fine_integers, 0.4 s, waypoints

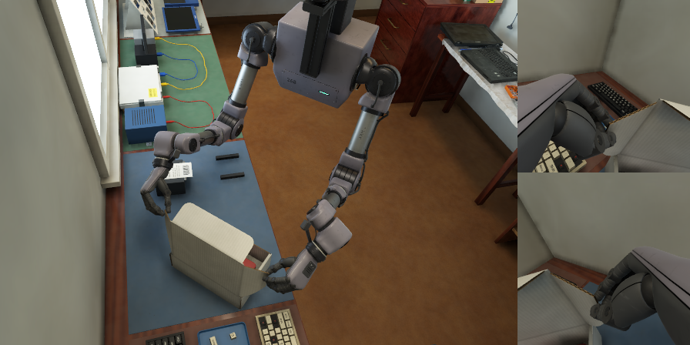R 639 -215 973, 35 69 -63, 90 -44 2, 4, tips 17 35 125, 21 55 126, 5 53 126, -11 49 120, -29 50 110. L 667 172 973, 26 -73 -64, -95 -31 -3, 4, tips 16 -36 124, 21 -56 126, 5 -55 125, -11 -53 121, -29 -50 109. Base. Camera 1163 325 1989, -61 -27 -75, -48 88 7
63909,-21494,97326,-21188,-13343,-10184,417,1697,3513,12464,2114,5528,12559,500,5334,12566,-1097,4914,12032,-2864,4982,10953,66719,17226,97329,19951,-14645,9667,438,1627,-3620,12368,2122,-5638,12631,500,-5479,12534,-1132,-5307,12055,-2869,-5005,10934,0,0,0

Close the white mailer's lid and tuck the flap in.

67944,-24599,97631,-19829,-15876,-10289,3085,1544,2113,12469,2249,6996,12547,500,7050,12564,-1244,6548,12073,-3263,6906,10957,71080,19789,97680,18441,-17075,9772,3478,1518,-1921,12419,2265,-7274,12523,500,-7227,12530,-1276,-7104,12151,-3271,-6990,10938,-13,0,1
